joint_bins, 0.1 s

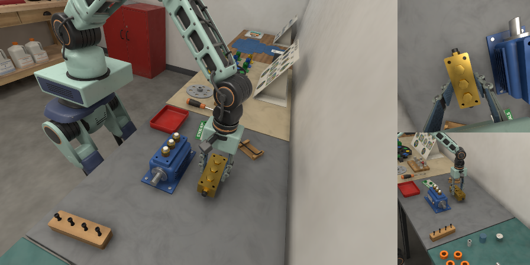R joints 8 50 -6 83 6 48 -106, 596 -120 61, 0 1 -100, -100 0 0, 55. Torso joints 390. Base. Camera 651 -516 541, -22 73 -64, 92 37 10

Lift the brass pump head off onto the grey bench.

128 128 128 128 128 128 128 82 128 128 128 128
